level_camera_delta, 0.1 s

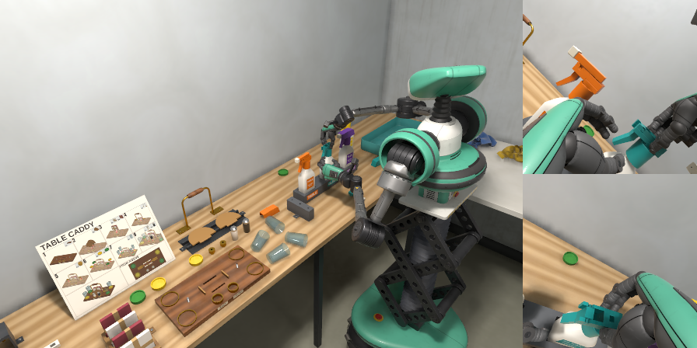R 269 871 1644, 0 100 0, -52 0 85, 18, tips 10 28 124, 24 59 125, 7 63 126, -10 43 56, -22 41 51. L 260 908 1558, 6 7 100, 99 13 -7, 30, tips 15 -24 125, 24 -69 125, 6 -69 126, -10 -40 66, -21 -39 59. Base. Camera 1100, -4 52 85, 100 7 0

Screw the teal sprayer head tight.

R501499500500504500485t513529489i497488495m499483492r500500500l500500500 L500500500500500500499t500500500i500501500m500501500r500500500l501500500 B500500500
